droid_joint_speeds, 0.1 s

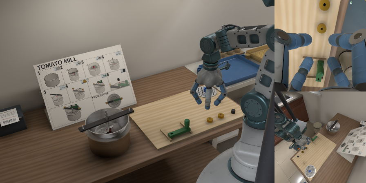R joints 63 -63 -17 134 0 62 -125, 363 -147 124, 0 0 -100, -59 81 0, 49, tips 0 -34 158, 34 0 158, 0 33 157, -33 0 157. Torso joints 552. Camera -303 773 861, 66 -54 -52, -66 -75 -6

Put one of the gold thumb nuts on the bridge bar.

[0.27, -0.20, 0.35, 0.18, -0.01, -0.53, -0.05, 0.70, 0.000, 0.000, 0.000, 0.000, 0.000, 0.000, 0.000, 0.000, 0.000, 0.000, 0.000, 0.000, 0.005]
